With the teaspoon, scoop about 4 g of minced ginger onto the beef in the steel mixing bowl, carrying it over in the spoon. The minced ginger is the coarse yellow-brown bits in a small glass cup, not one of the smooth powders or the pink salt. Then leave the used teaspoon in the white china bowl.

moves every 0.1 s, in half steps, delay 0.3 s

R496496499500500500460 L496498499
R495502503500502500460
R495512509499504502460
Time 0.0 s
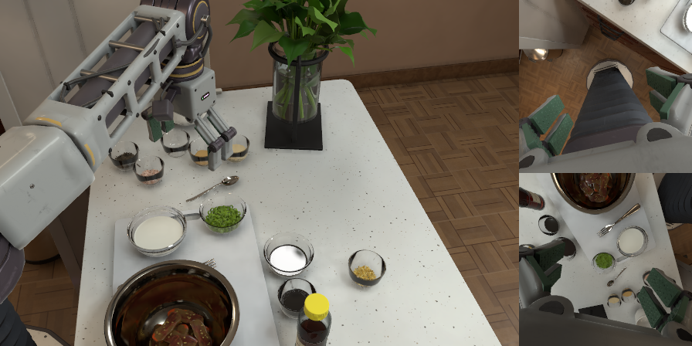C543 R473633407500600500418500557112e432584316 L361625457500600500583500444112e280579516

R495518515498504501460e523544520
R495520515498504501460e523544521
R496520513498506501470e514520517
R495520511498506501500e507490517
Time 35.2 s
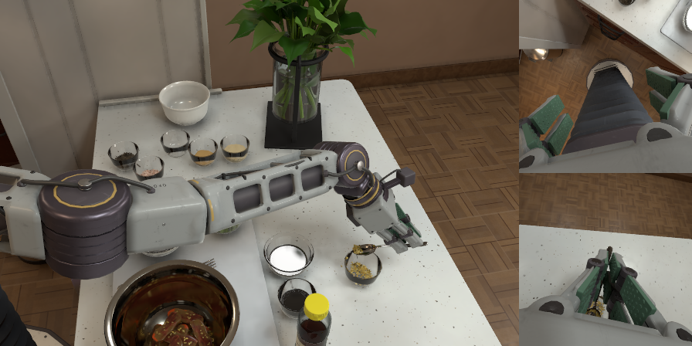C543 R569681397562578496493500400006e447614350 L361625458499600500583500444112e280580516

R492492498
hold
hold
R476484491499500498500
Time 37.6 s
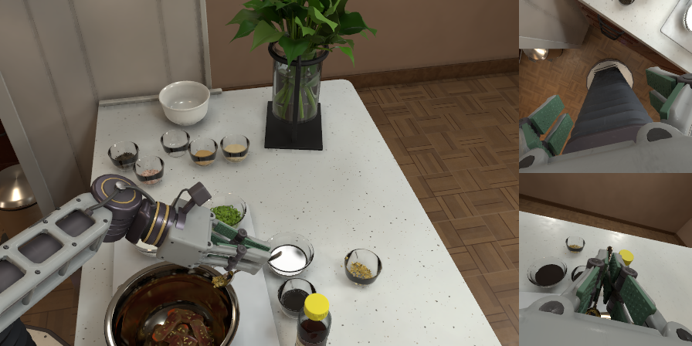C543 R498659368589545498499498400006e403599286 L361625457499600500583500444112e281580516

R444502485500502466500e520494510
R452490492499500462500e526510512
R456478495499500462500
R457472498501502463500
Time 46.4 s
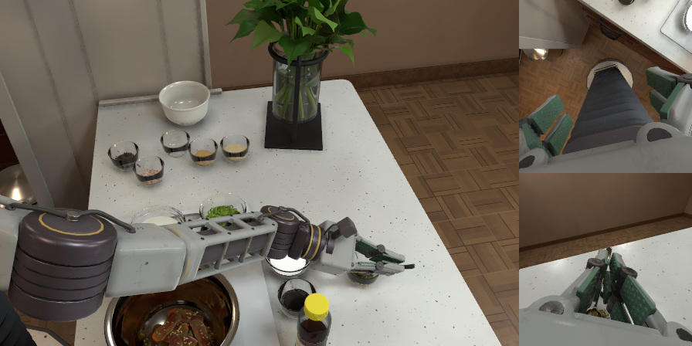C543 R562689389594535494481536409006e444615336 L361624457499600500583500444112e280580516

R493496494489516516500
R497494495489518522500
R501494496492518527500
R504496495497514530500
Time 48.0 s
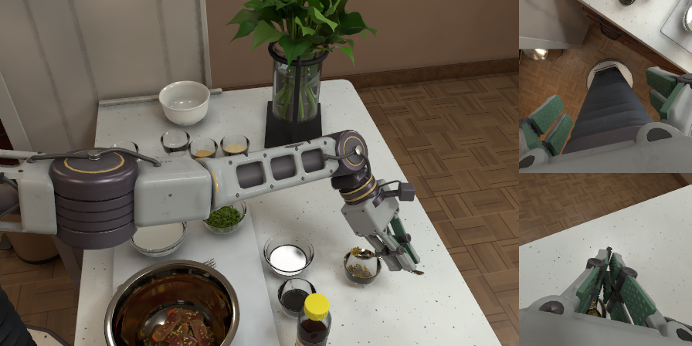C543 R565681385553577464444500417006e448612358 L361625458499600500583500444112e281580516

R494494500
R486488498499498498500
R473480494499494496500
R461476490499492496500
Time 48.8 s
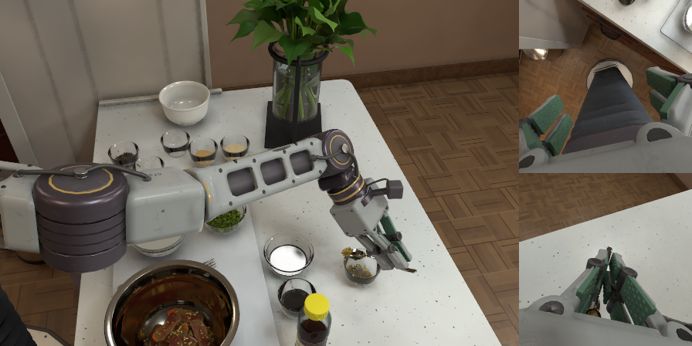C543 R560678384557575466448500415006e447609348 L361625457499600500583500444112e280580516

R436464489498486491500
R429462485497486491500
R424458483496484493500
R417456484496482493500
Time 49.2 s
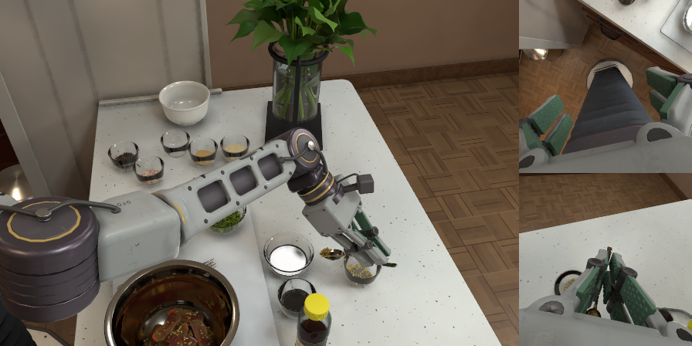C543 R548672382564571470456501410006e443607332 L361625458499600500583500444112e280580516

R411452484497480491500
R408452481495480488500e443508426
R406454480495480488500e438512429
R409464477496484486500e436510435
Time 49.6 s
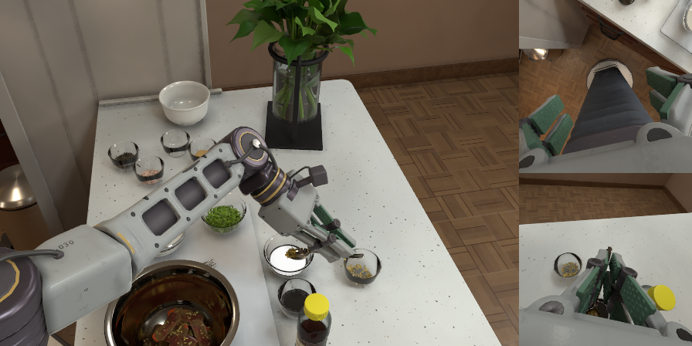C543 R532664379572566477468501405006e434607314 L361625457499600500583500444112e280580516

R411476469496486484500
R416496460496490478500
R421514451496496472500
R424524448497498470500e439494461 Le504502499
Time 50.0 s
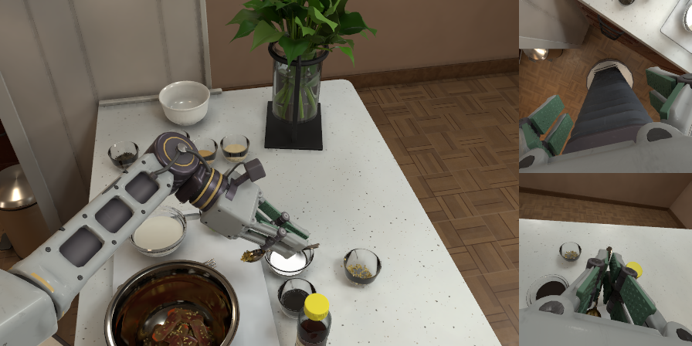C543 R512656375581557486482501402006e419609297 L361624457499600500583500444112e281580516

R428528449497500470500e447494469 Le504504499
R431524458497500470500e464492481 Le504504499
R436518470497500468500e484492491 Le501494498
R443508483496500465500e506498502
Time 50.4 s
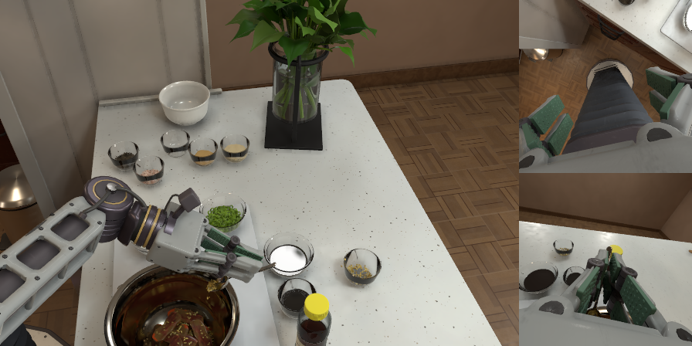C543 R495660365591539487486501401006e403607286 L361625457499600500583500444112e281580516

R448498493496502463500e531496516 Le502502501
R452486498496502463500e548488523
R460470501496500463500e549482525
R463462499494502463500e541498523
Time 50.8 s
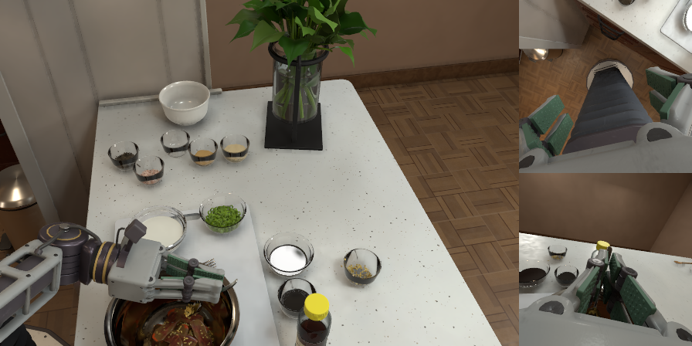C543 R482664359598515486486501401006e397606283 L361625457499600500583500444112e280580516

R465452498494502463500
R473458498496502472500
R486478498498502485500
R502502499501502502500
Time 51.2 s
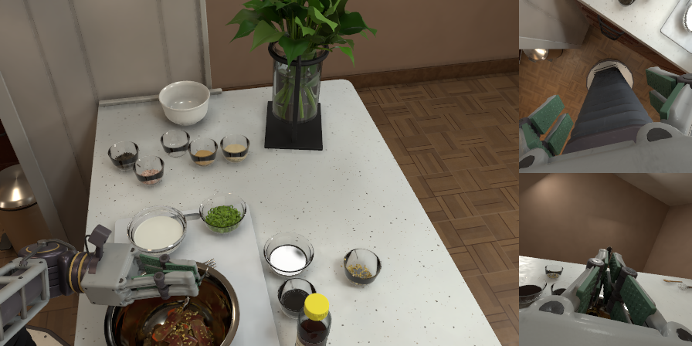C543 R473657359598488486486501401006e405603287 L361625458499600500583500444112e281580516

R518526501502500521500
R529534500503500532500
R534528500504500535500
R541508504504502535500e470502483
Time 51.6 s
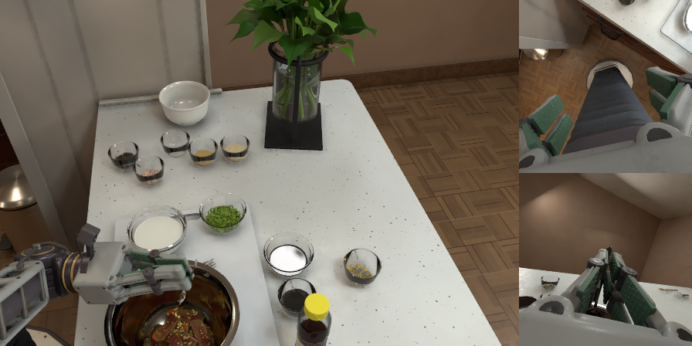C543 R472655359597482486486501401006e408604289 L361624457500600500583500444112e281580516

R550482509505504533500e471506485
R556464523507504527500e492514493
R561458539504502522500e522516511
R566460551503502518500e548520529
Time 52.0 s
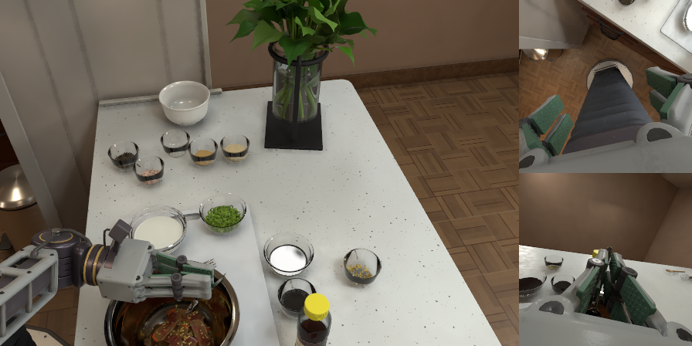C543 R481660360598508484484501401006e403603286 L361625457499600500583500444112e281580516

R569464556504502516500
R572472551504502516500
R574494539503502518500
R577514527502504520500
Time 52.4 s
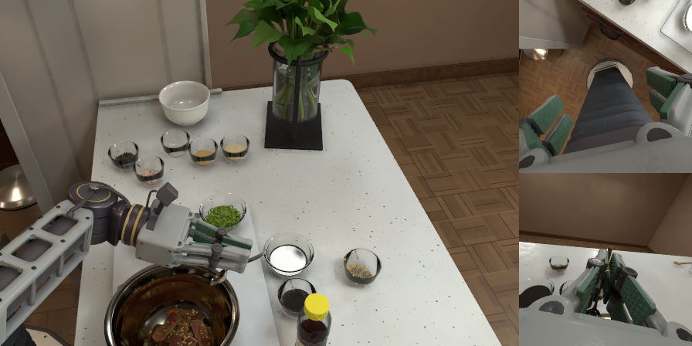C543 R496653368595524482481502402006e406607288 L361625457499600500583500444112e281580516

R583528516504504520500
R586538511504504522500
R587544509504504522500
R587544509504504522500
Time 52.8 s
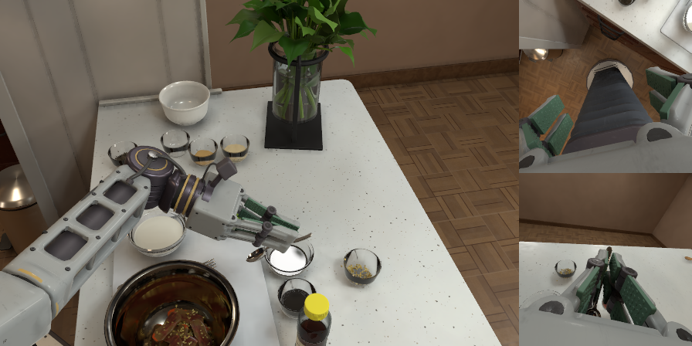C543 R513653376590538480478501403006e419608297 L361625457499600500583500444112e281580516

R585546509504502522500
R583544508504502522500
R577542507504504522500
R563534506503504518500
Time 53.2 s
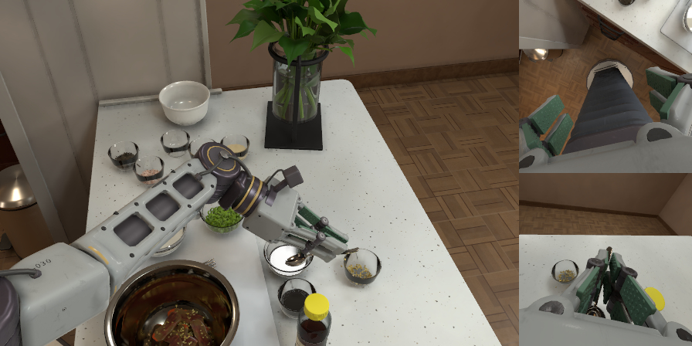C543 R533664378582553478474501403006e430608309 L361625457500600500583500444112e281580516

R530518503
R505502497
hold
R495496496500500500500
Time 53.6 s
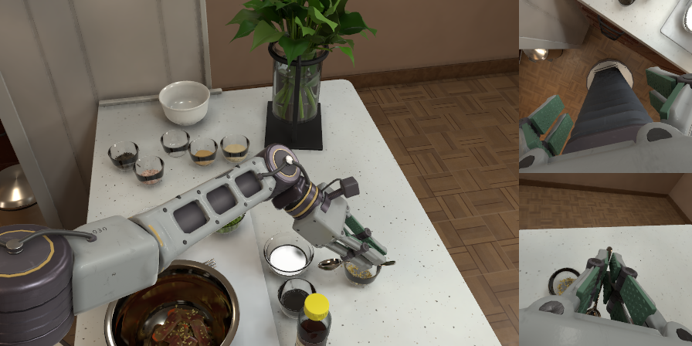C543 R549672380573565478471500404006e439607322 L361625458499600500583500444112e280580516

hold
hold
hold
hold
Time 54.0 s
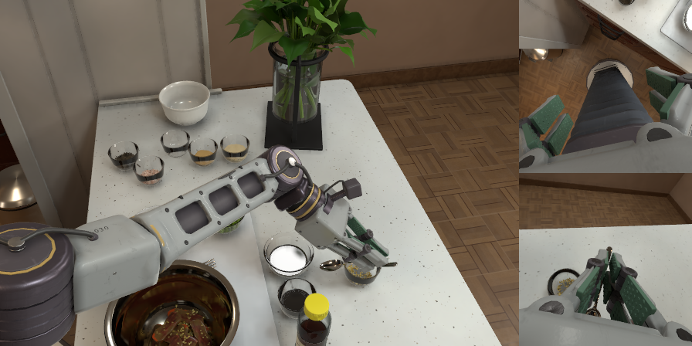C543 R549672380573565478472500404006e439608323 L361624457500600500583500444112e280580516

R498496499
R498498499
hold
hold
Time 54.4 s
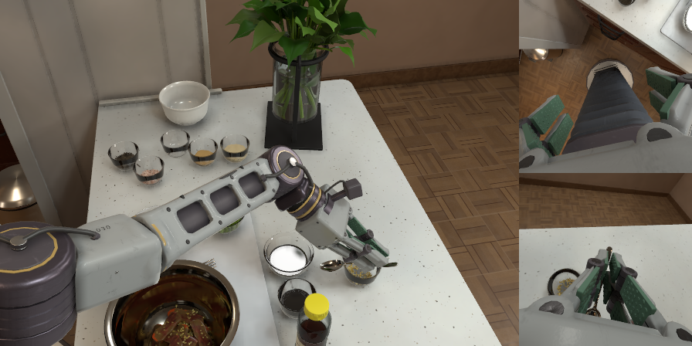C543 R549673380573565478472499404006e439608323 L361625458499600500583500444112e280580516

hold
R512492514498492487500
R529488529493486473500
R533490537493482469500
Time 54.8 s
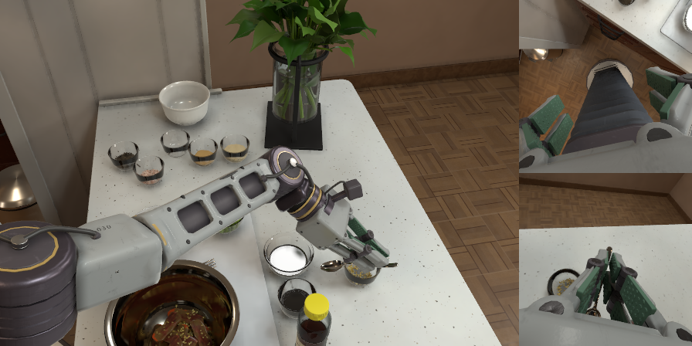C543 R550673380573565478472500404006e439608323 L361625457499600500583500444112e280580516

R533492537493482467500
R530494534493482467500
R528496533493482467500e518506539
R519508527493484467500
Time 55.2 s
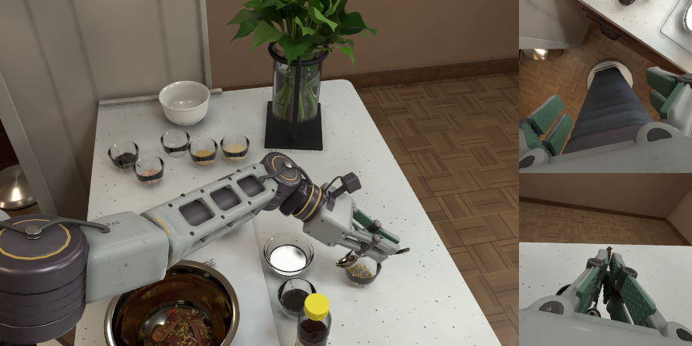C543 R556672386585549483481499402006e441608327 L361625458499600500583500444112e280580516

R511518524495484469500
R502536515495486475500
R497542510495490482500
R493540502497492489500
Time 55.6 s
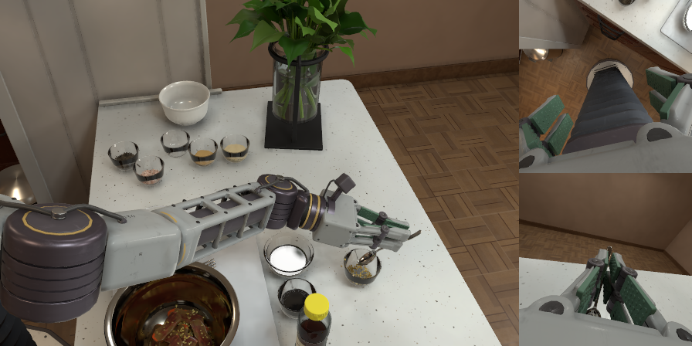C543 R562674392596526492493496400006e443610333 L361625457499600500583500444112e280580516

R492534500498496493500
R495522496498502499500
R499514498496506505500
R501508496490514512500
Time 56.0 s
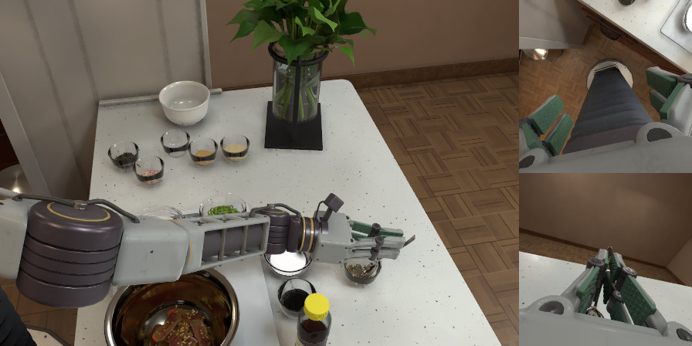C543 R563683394599514498499494400006e445614339 L361625458499600500583500444112e280580516

R502506501483520516500
R501504502480524517500
R501504504478524516500
R498504506479524515500
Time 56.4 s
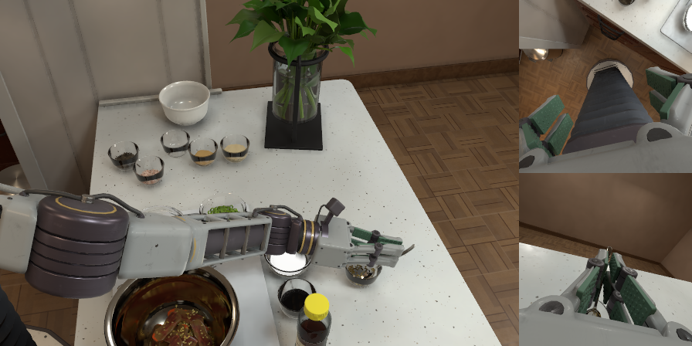C543 R563687394598519491493488401006e446616343 L361624457500600500583500444112e280580516

R496504507480522513500
R493504510482518511500
R492500512487514509500
R492498512496506507500
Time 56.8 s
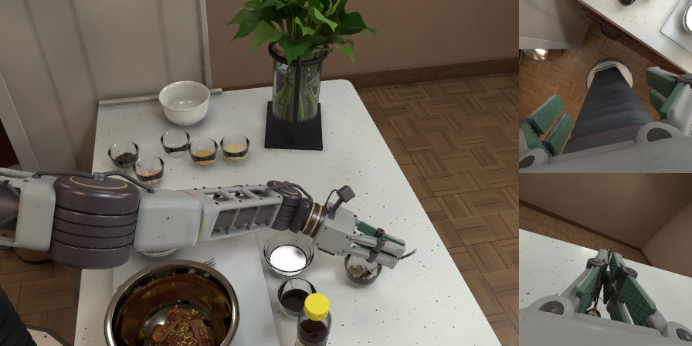C543 R564689395591528470478471407006e448617354 L361625458499600500583500444112e281580516

R495496511503496505500
R495494509507492504500
R496494507511490505500
R496494507514486508500
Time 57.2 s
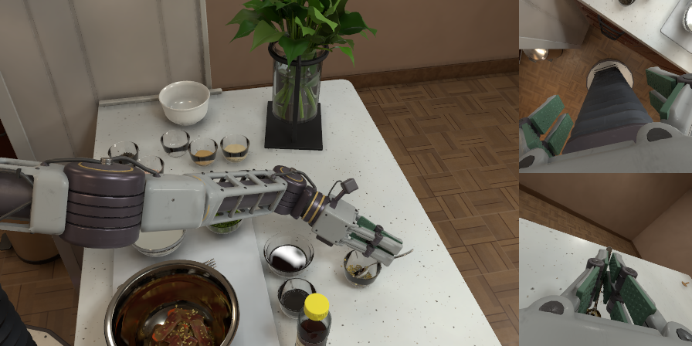C543 R563690398587532462474463411006e448619363 L361625458499600500583500444112e281580516

R496494505517484511500
R497494503518484516500
R500494500519484520500
R505496497515486525500
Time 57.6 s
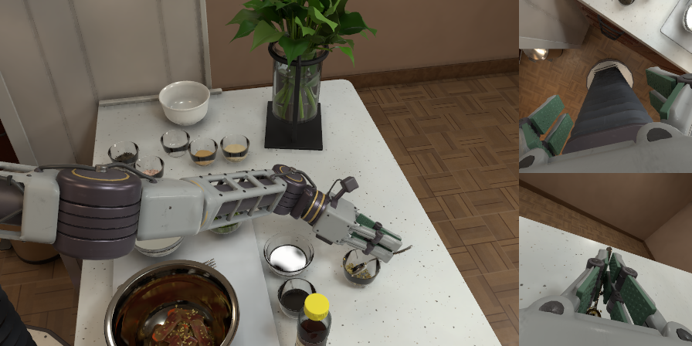C543 R563690400588539472484470406006e448617357 L361625457499600500583500444112e281580516

R507496498512490531500e502488501
R508494500512492531500
R506492502512490529500
R502480501516490522500
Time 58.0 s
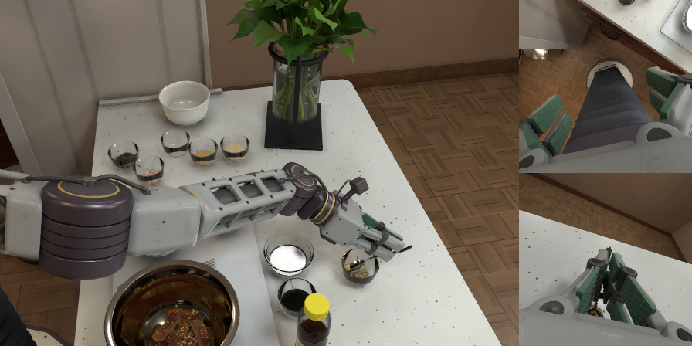C543 R564690400582556487497481402006e447614349 L361624457499600500583500444112e281580516

R501466498519490514500
R502456494516492509500
R504452493512496508500
R503466497
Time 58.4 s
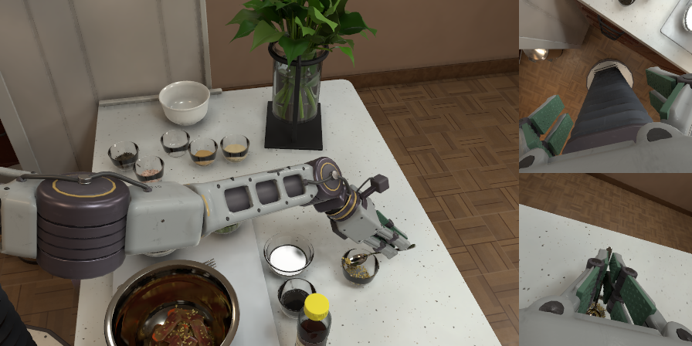C543 R566688400571571500507493401006e447611347 L361625458499600500583500444112e280580516

R498488499501498502500
R497496503
hold
hold
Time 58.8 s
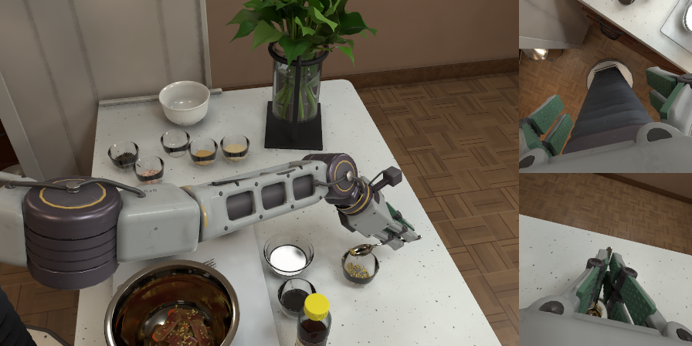C543 R567681399567574507510501401006e446609343 L361624457500600500583500444112e280580516

hold
hold
R495494496499502498500
R496492493502510488500
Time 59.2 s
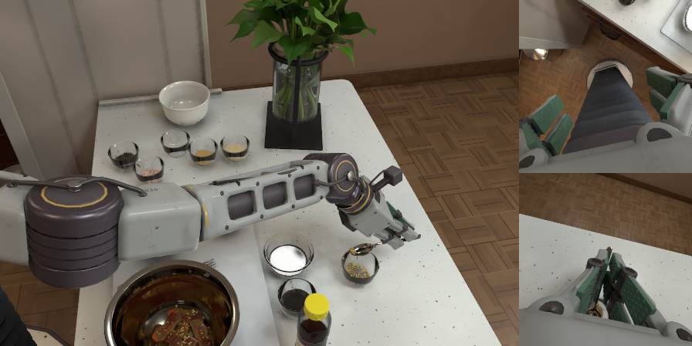C543 R568681400567574508511501401006e446610344 L361625458499600500583500444112e280580516

R495490488502518478500
R494488486504520472500
R492488485505522470500
R492490485503522470500
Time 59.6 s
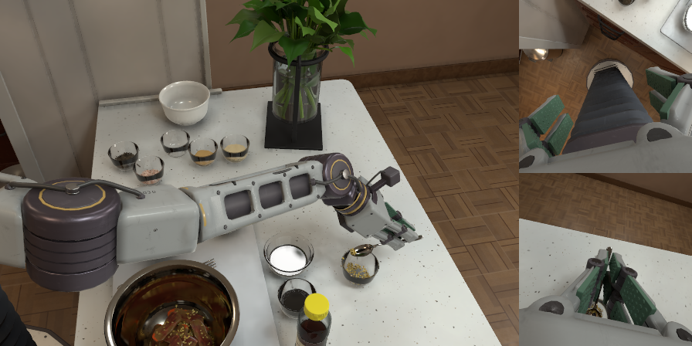C543 R568681399571570504506500400006e446610342 L361625458499600500583500444112e280580516

R490492484503522470500
R489492486505522470500
R487492488505524470500
R484498489503524470500
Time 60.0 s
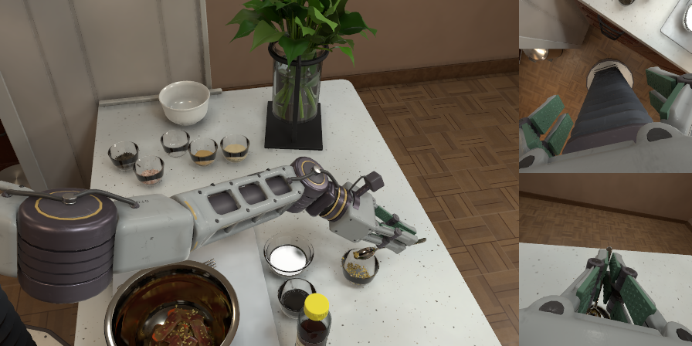C543 R567679395585553493490503401006e445610339 L361624457499600500583500444112e280580516

R482506490502522471500e510516545
R481518492504520474500
R482526497502516478500
R485530500502510486500
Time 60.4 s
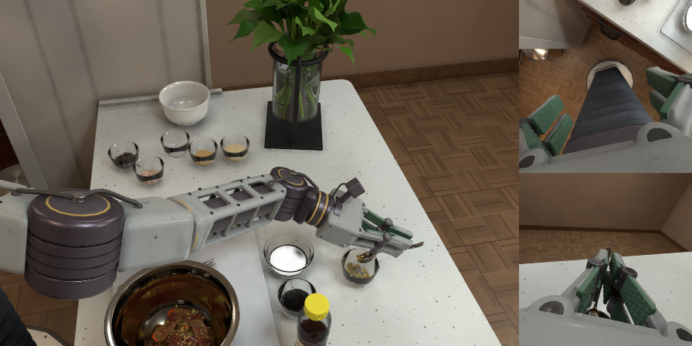C543 R564679393592533479475509404006e446613342 L361625457499600500583500444112e280580516

R492522500
R494514498508496500500
R497508497515486505500
R497504495519480506500
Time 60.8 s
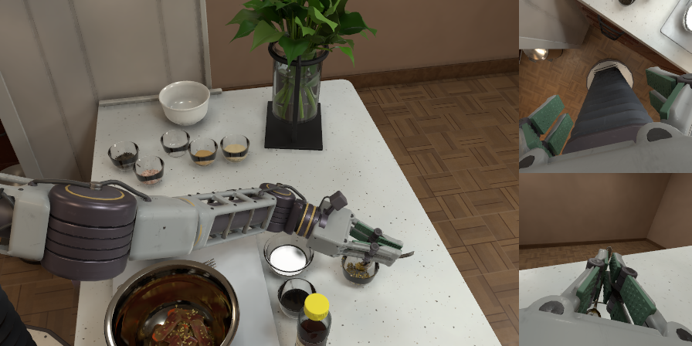C543 R562685393593520470467515407006e447617350 L361625458499600500583500444112e281580516

R496504493524478505500
R492502491524478503500
R491502489520482502500
R489502488513488504500
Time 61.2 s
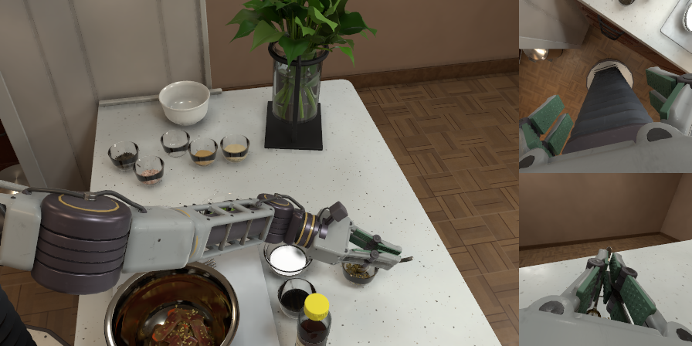C543 R562688392595526483476525406006e446617345 L361624457500600500583500444112e281580516

R488498490505496506500
R490496491498504508500
R491496489493510508500
R493496489493512510500
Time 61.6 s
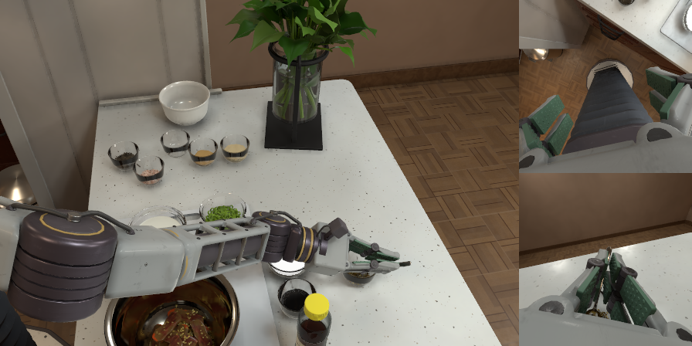C543 R560690390596529497486537408006e444615336 L361625457499600500583500444112e280580516

R494494492490514514500
R497492495489516517500
R499494496489518524500
R503496497493516529500
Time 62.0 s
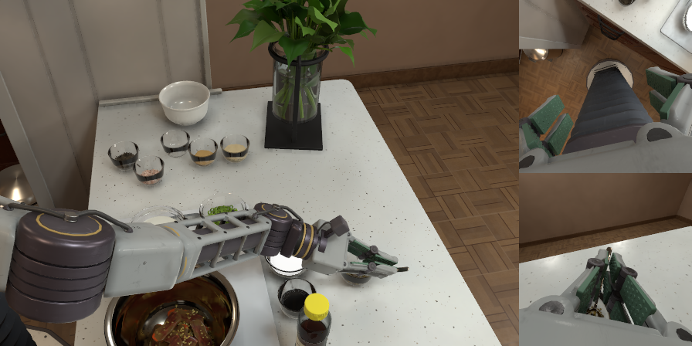C543 R559690388593536489477531408006e444614335 L361625458499600500583500444112e280580516

R505496497499512531500
R506496493502510534500
R506494493502510534500
R506484495496510528500
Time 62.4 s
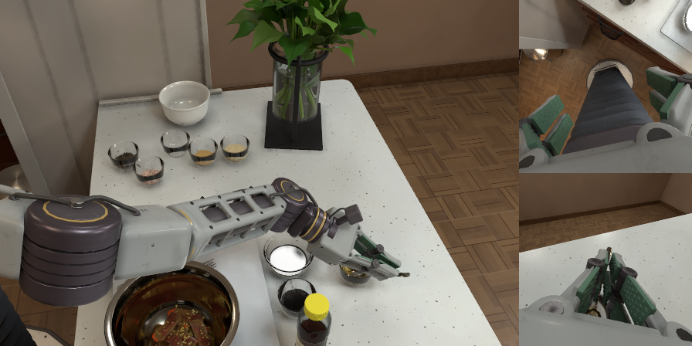C543 R560690387582552476461520410006e445614340 L361625458499600500583500444112e281580516

R502472501489510522500
R500460500489508517500e507490548
R504450499492506514500
R503458497495504509500
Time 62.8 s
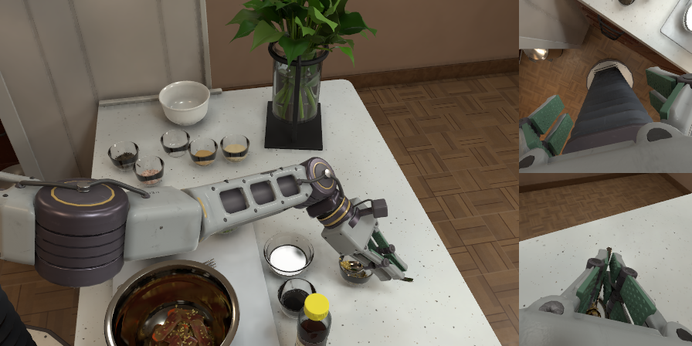C543 R562689386566569470451509413006e447613346 L361625457499600500583500444112e281580516

R499480498
hold
hold
hold
